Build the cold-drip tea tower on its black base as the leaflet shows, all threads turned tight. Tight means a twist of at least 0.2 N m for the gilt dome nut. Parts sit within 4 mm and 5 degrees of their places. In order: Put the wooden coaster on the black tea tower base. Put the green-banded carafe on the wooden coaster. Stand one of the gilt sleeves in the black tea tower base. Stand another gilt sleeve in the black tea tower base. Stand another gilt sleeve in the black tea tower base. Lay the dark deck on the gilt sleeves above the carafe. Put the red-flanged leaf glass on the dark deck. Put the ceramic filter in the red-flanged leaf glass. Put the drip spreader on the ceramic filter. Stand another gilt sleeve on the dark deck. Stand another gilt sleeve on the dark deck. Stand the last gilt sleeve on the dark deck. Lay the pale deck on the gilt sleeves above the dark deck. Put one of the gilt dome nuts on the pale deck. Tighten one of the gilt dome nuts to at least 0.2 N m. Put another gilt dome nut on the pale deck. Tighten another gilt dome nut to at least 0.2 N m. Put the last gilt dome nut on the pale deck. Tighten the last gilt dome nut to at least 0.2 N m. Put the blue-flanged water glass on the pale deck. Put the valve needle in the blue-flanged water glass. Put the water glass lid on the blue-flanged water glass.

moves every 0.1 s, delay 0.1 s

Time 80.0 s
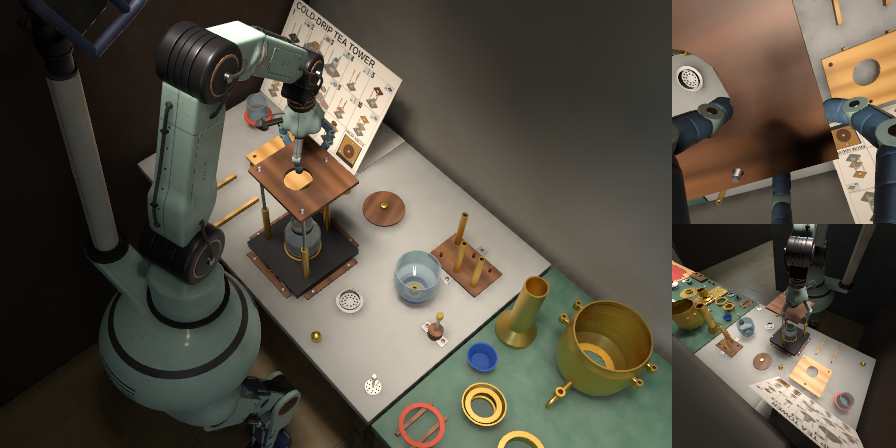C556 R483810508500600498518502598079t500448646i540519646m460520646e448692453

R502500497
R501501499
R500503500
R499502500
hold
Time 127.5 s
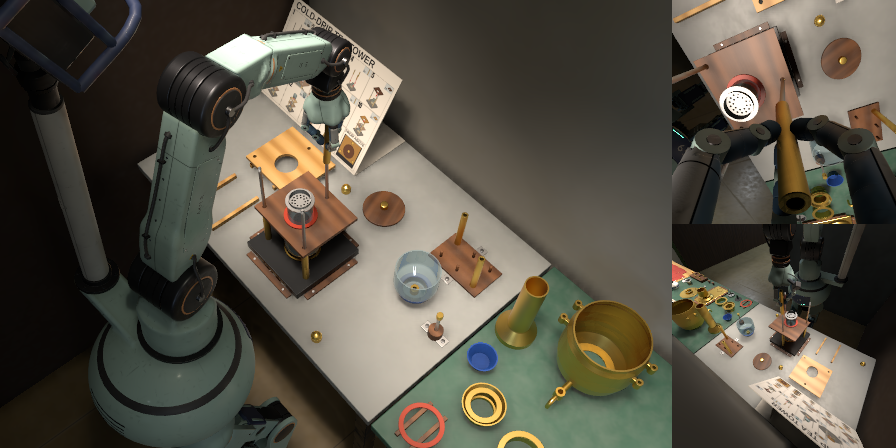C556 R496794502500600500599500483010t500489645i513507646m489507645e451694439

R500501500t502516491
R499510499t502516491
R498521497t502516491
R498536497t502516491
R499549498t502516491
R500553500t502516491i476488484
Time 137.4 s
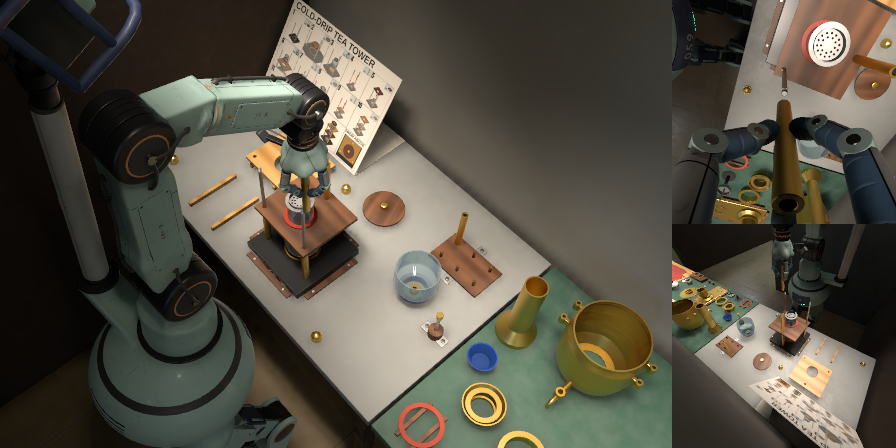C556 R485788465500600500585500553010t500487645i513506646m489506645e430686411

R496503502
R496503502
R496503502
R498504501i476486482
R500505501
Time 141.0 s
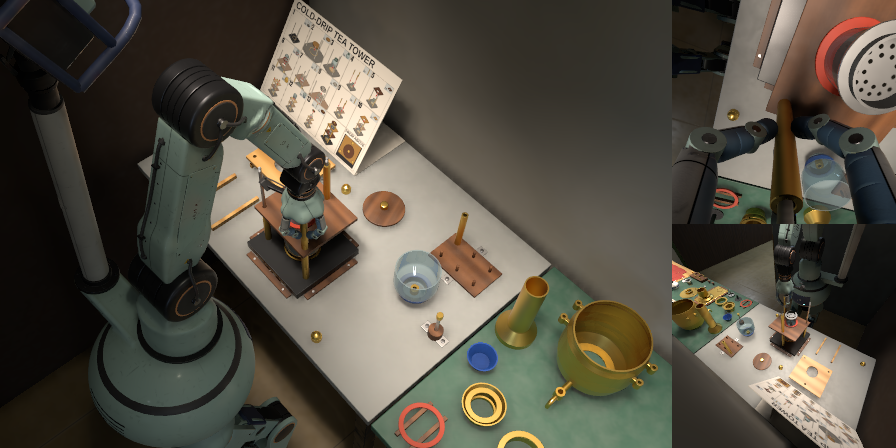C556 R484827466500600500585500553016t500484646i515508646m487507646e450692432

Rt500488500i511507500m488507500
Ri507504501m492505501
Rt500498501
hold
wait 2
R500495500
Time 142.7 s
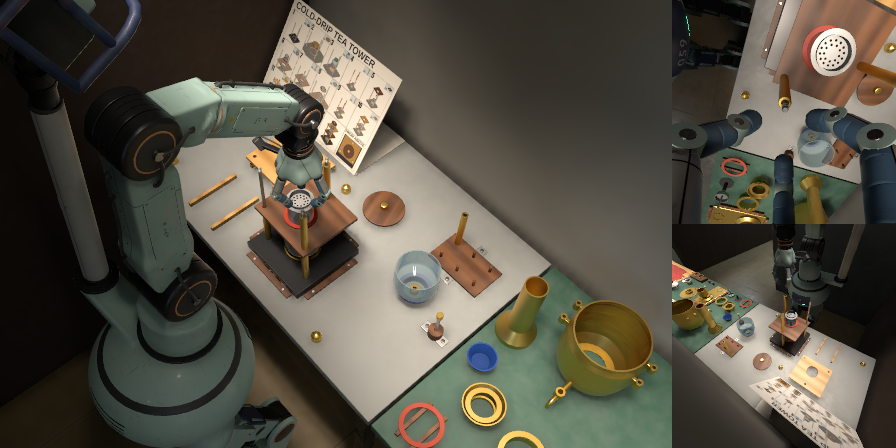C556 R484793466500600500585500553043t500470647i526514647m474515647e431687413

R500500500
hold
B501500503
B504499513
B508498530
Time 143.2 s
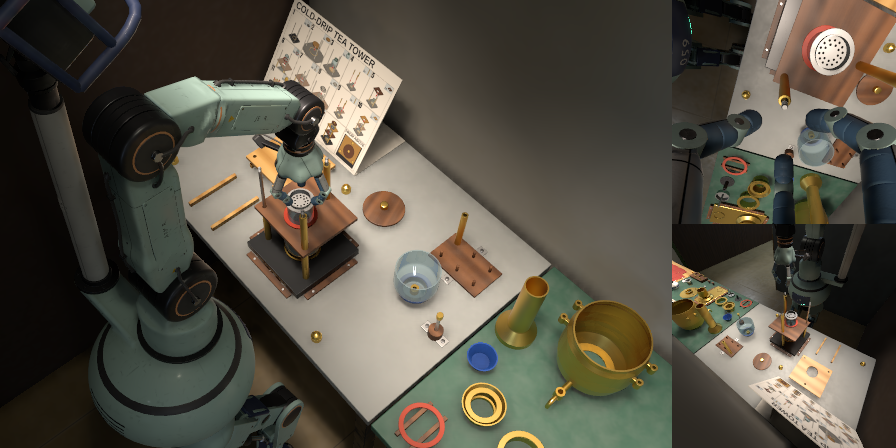C556 R483793466500600500585500553043t500470647i526514647m474515647e432687413

B512498546
B516497558
B518497564
B518497565
B516497559
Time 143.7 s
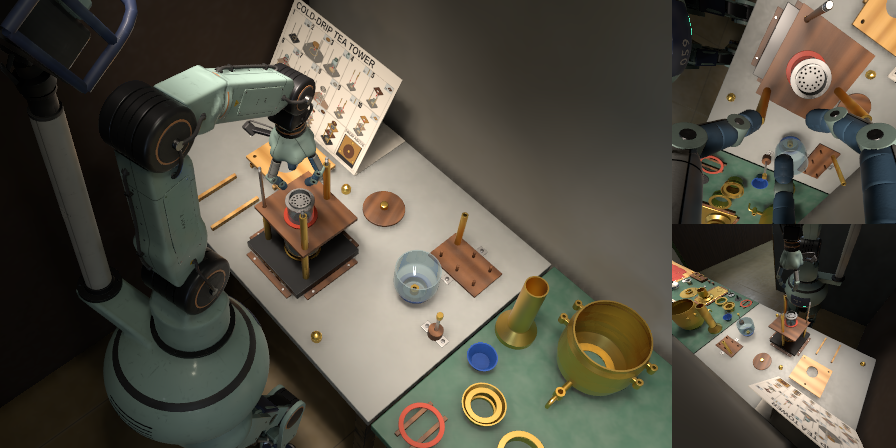C556 R478793480500600500572500569043t500470647i526514647m474515647e438687418

B513497549
B509498535
B505499519
hold
hold
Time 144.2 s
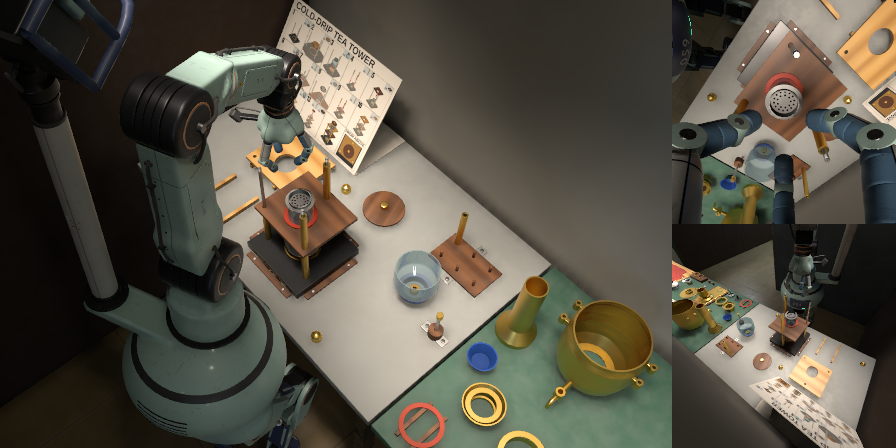C556 R473793489500600500562500579043t500470647i526514647m474515647e442687422

hold
hold
hold
R516505498500505500500
R533510496500511500500
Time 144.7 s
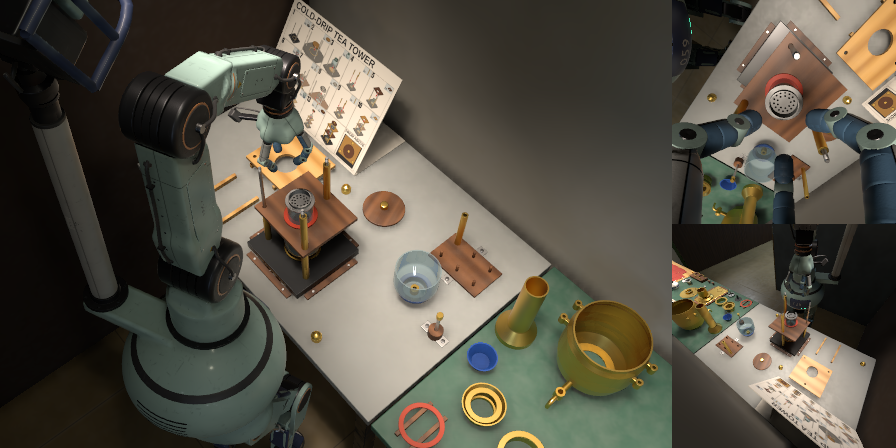C556 R474793489500600500563500578043t500470647i526514647m474515647e442687423

R549515496500516500500
R559518496500518499500
R563522496500518499500
R562524498500517499500
R561527501500515499500
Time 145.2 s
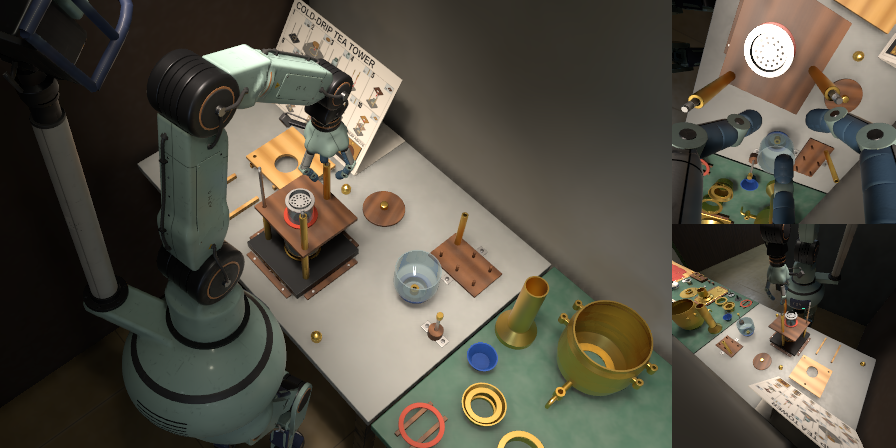C556 R502803487499600500583501555043t500470647i526514647m474515647e456690439

R561529503500513499500
R561531505500512498500
R559531506500511498500
R558531506500510499500
R559531505500510499500
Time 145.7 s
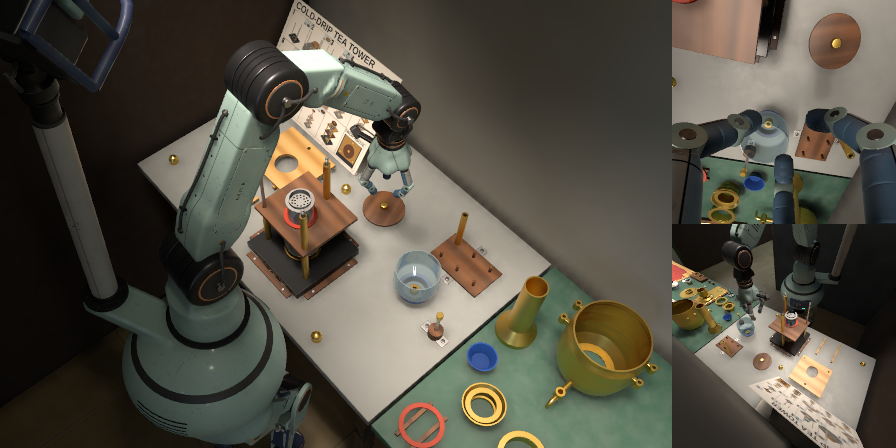C556 R535819489499600500594501534043t500470647i526514647m474515647e482704453

R560532505501509498500
R559531505501508498500
R558530504500508499500
R557529503500508499500
R547524503501506498500
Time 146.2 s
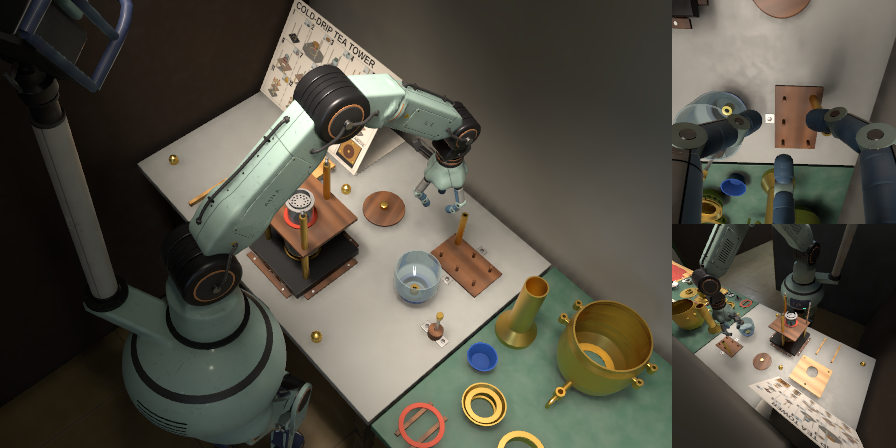C556 R567835491498600499598502518043t500470647i526514647m474515647e505727459

R534518502501504498500
R518509502
R506503501500501499500
hold
hold
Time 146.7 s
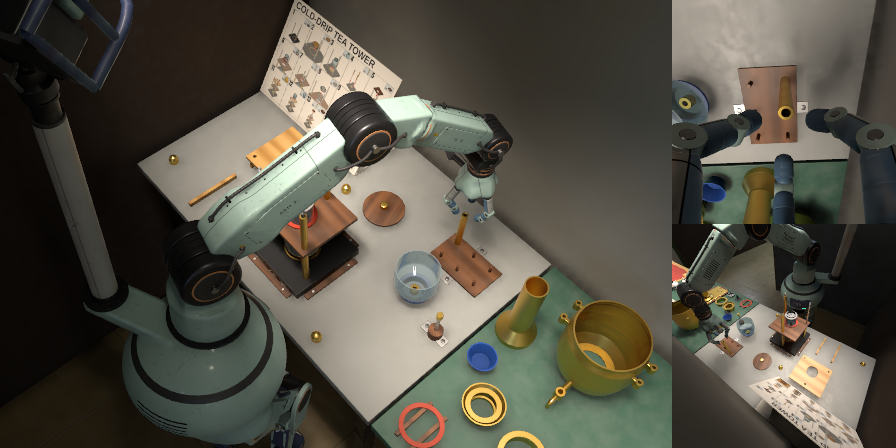C556 R579842492499600500599501513043t500470647i526514647m474515647e511736459

R499523503t500507500i493497500m505497500
R499546505t500513500i488494500m511494500
R499554505t500513500i488494500
R500546502t500512500i489494499m511494500
R499529500t500506500i494496499m505497500
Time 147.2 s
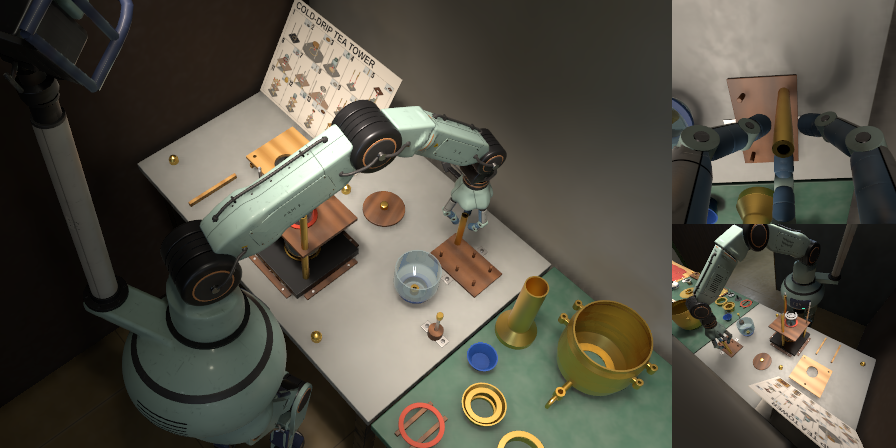C556 R579860493499600500599501513021t500483647i516509648m483510647e516749463

Rt500504499i496497499m505497499
R500500500t500504498i494496497m505497497
Rt500511494i486492492m513492492
Rt500515491i480489487m519489488
Rt500514492i481489488m517491489
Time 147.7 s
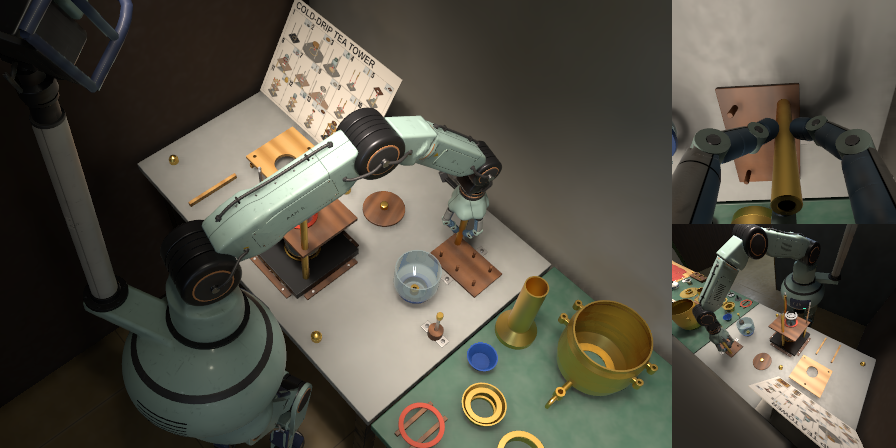C556 R579865493500600500599500513011t500487646i512507647m487507646e516750463

Rt500515492i479488486m519490488
Rt500516491i477486484m521489486
R500497500t500517490i477486483m522489485
R500485500
R499472500
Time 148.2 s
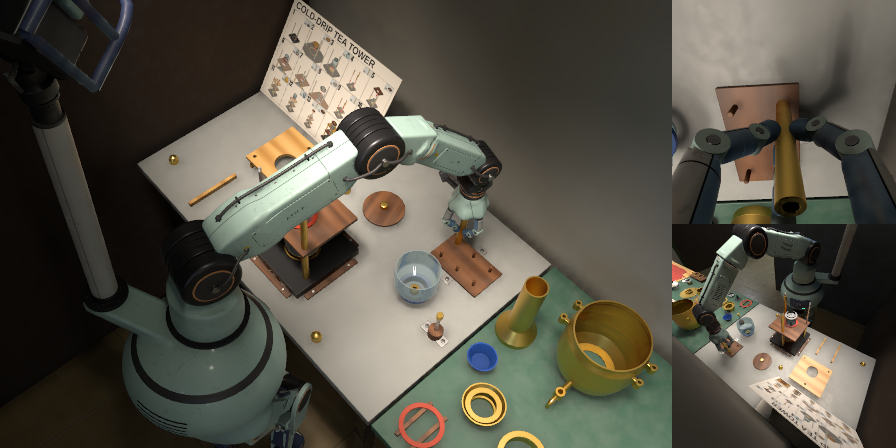C556 R579862493500600500599500513010t500488646i511507646m488506646e516748462

R496462500
R490458499500498500500
R475461499500496500500
R459467499500494500500
R450468498499493500500
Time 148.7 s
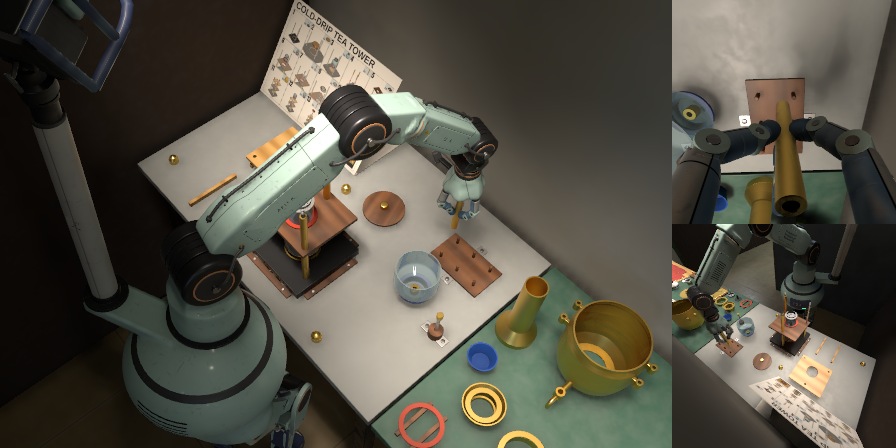C556 R568842493501600501598499518010t500488646i511507646m488506645e505728460

R447467498499492501500
R447467498500492501500
R446467498500492501500i477485483m522490486
R446468498499492501500
R445467498499492501500
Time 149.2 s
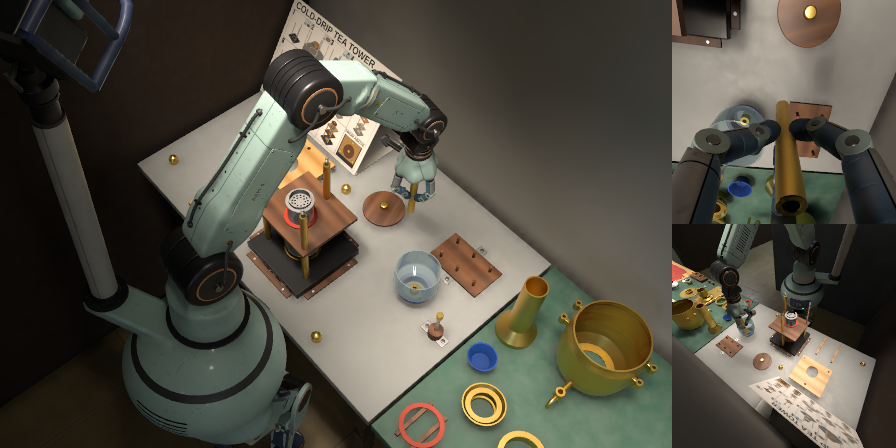C556 R539824492502600501594498533010t500488646i512507646m488506645e482705455

R446468498499492502500
R445467498500492502500
R446469499500491501500
R445470500499489501500
R444472502499487501500
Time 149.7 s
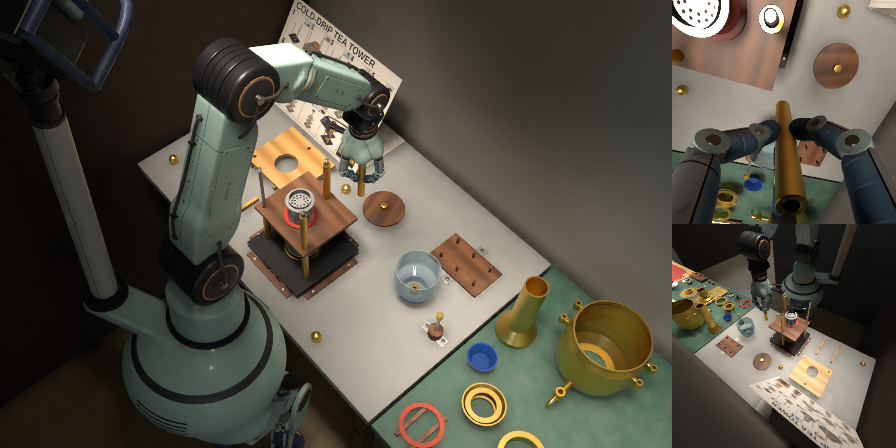C556 R509807491501600500587499549010t500488646i512507646m488507645e459692442

R443473503500486501500
R442474504500484501500
R442476504499483502500
R443477506499482502500
R444478507500482501500
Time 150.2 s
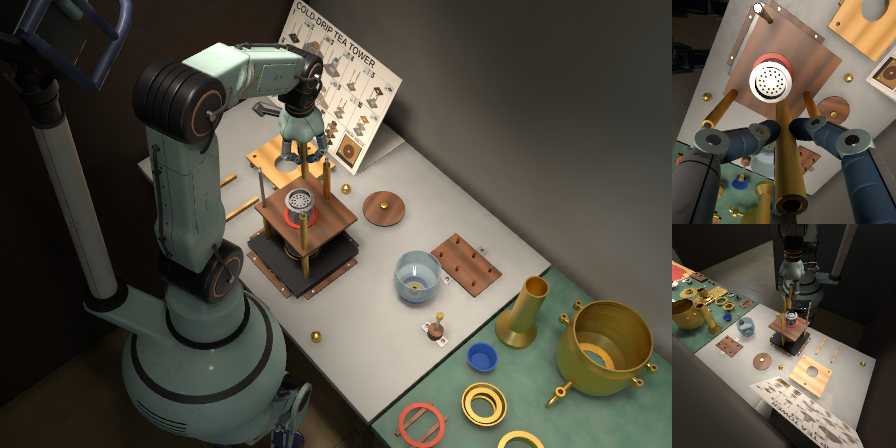C556 R478793493501600500569499573010t500488646i512507646m488507645e443687426

R454482506500485501500
R467487505500488502500m522491487
R483493503500493502500
R494498502
hold
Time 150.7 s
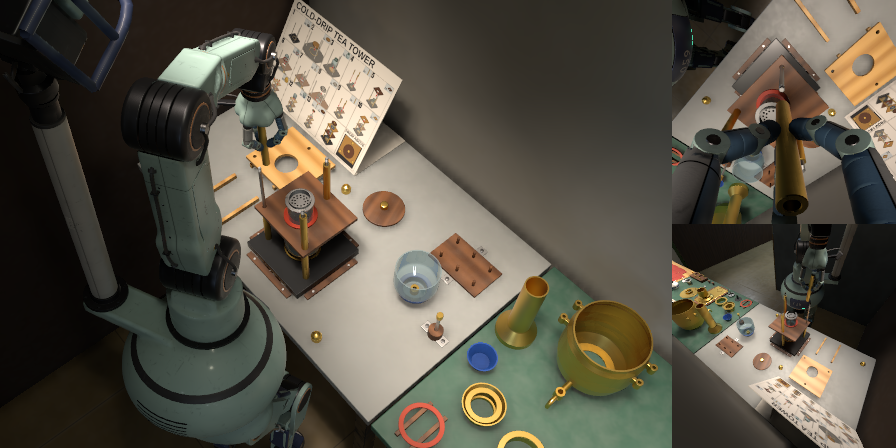C556 R463787495501600500555499584010t500488646i512506646m489507646e442686419

R500500500t500516491i475486482
hold
R498501500
R496502500
R495503500
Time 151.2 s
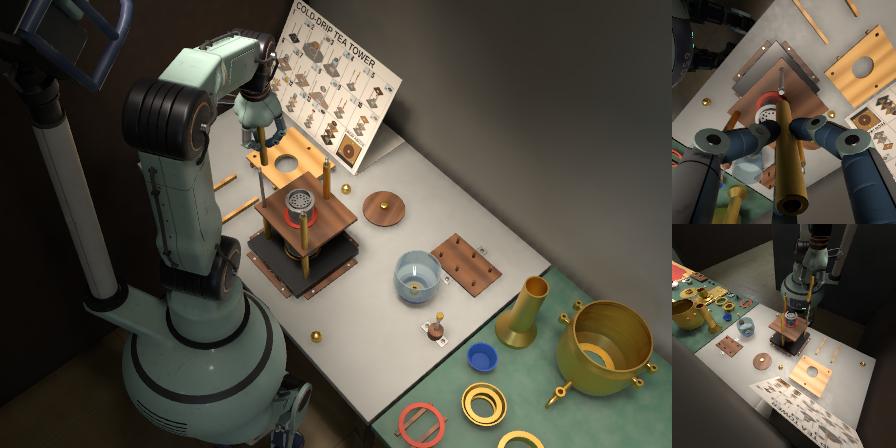C556 R462788495500600500555500584010t500488646i512507646m489507646e442686420

R495503500
R495503500
R496502500
R496503500
R498504500
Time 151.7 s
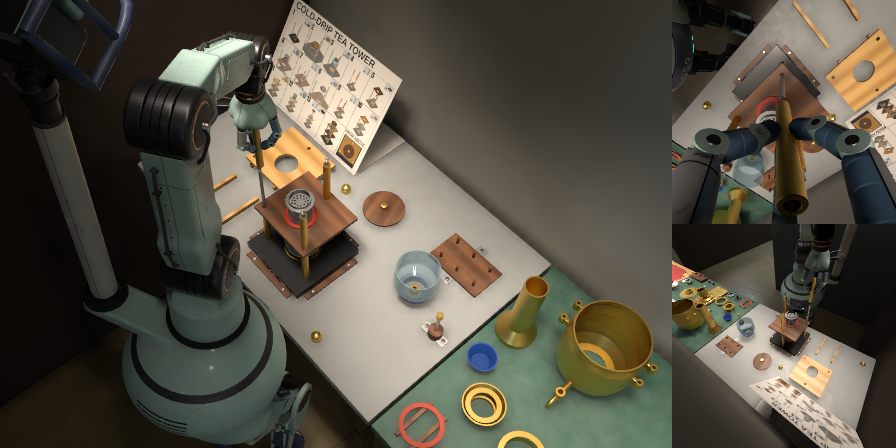C556 R459789495500600500555500584010t500488646i512507646m489507646e443686420

R499505500
R500505500
R500505500
R499505501
R499504502
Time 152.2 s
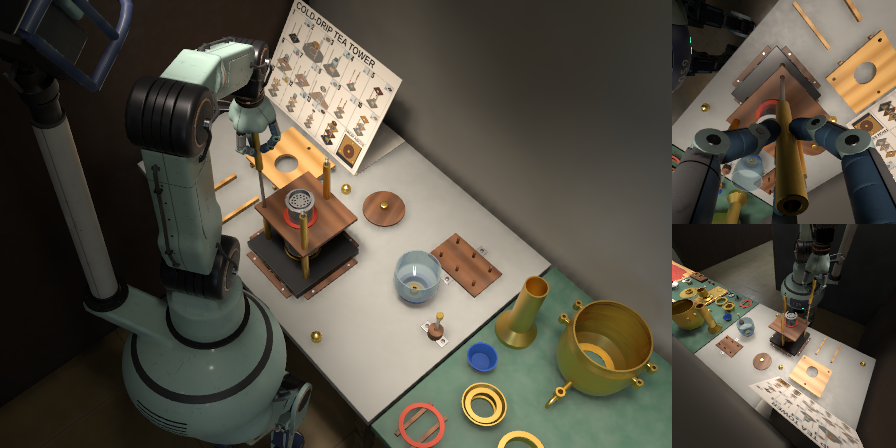C556 R459792495500600500555500584010t500488646i512507646m489507646e443687421

R500504501
R500505501
R500505500t501516491i474487481m521490487
hold
hold
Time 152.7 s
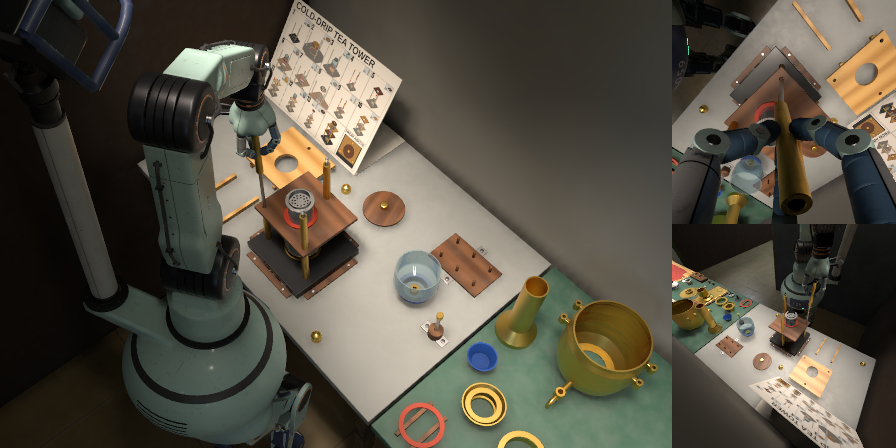C556 R459794495500600500555500584010t500488646i512507646m489507646e443687423

R501511498
R501525496
R501540497
R501549499
R500553500
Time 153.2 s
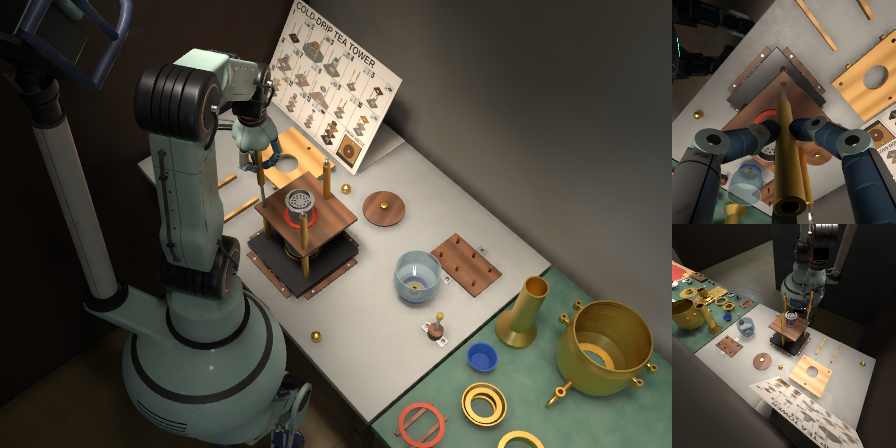C556 R459811494500600500555500584010t500488646i512507646m488507646e446688433

R500548500
R500535499
R500522499
R500510500t501516491i475486481
R500503500t501516491
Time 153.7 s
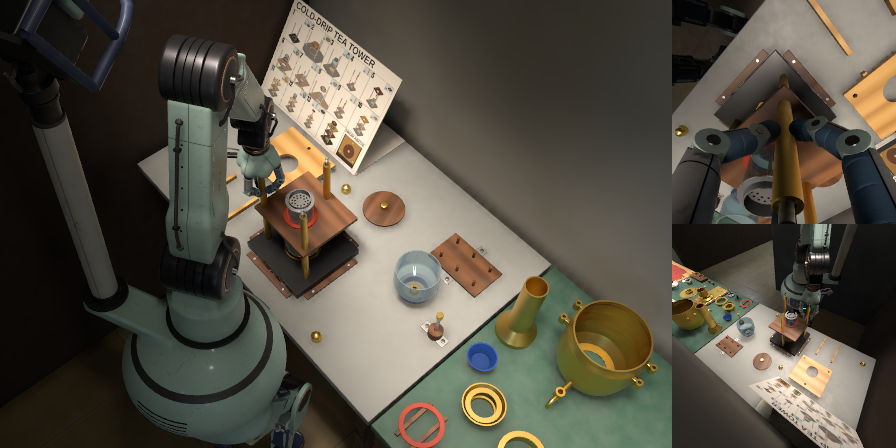C556 R459827494500600500555500584010t500488646i511507646m488507646e449692448

Rt501516491
Rt501516491
Rt501512494i480489487m516493491
Rt500504498i493496496m506497497
Rt500499500i501500500m499500500
Rt500497500i502501500m497502500
Rt500495500i504502500m496503500
Rt500486500i511506500m489507500
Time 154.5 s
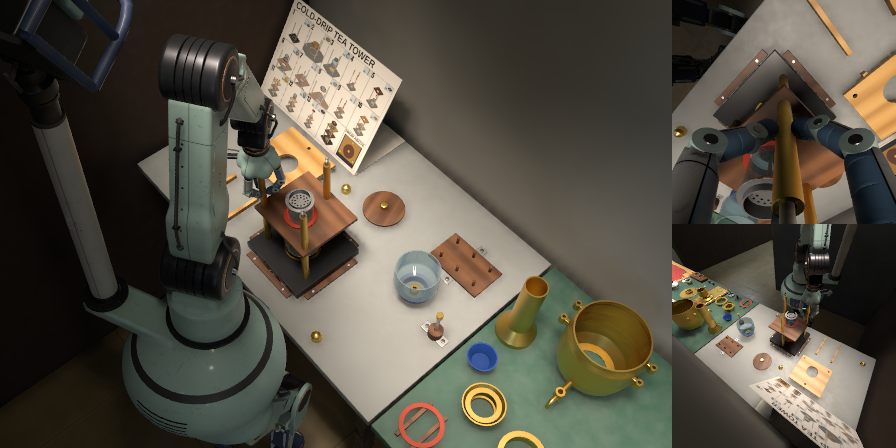C556 R459828494500600500555500584016t500485646i514508646m485508646e449692448

hold
Rt500491500i507504500m493504500
Rt500498500
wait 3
R500498500
R500489500
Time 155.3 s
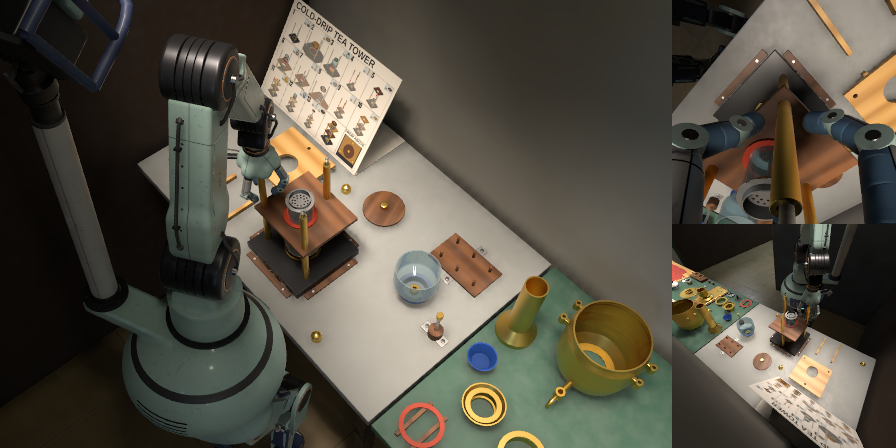C556 R459827494500600500555500584038t500473646i523513646m477514646e449692448

R500479500
R500470499
R500464500
R500467500
R500477500
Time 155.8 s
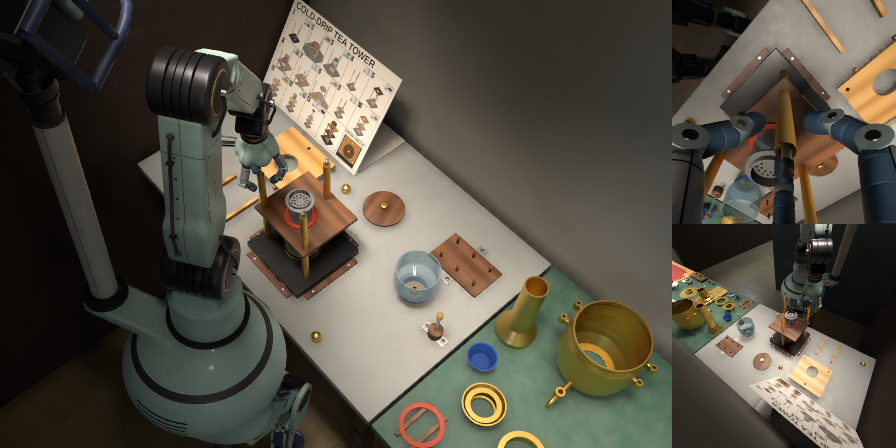C556 R459813494500600501555499584038t500473646i523513646m477514646e446688433

R500489501
R500497501
hold
hold
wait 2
R500485500t500487500i511507500m489506500
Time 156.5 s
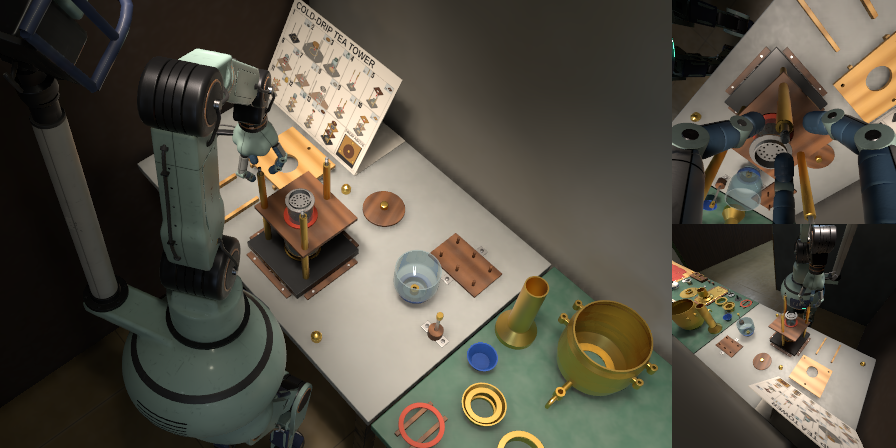C556 R459809494500600500555500584038t500473646i523513646m477514646e445688431

R500470502t500475500i522513500m479512500
R501468512499499500500t500468500i528516500m472516500
R502476525499497500500m479512500
R504495540500495500500
R505517549500494500500t500496500m495503500
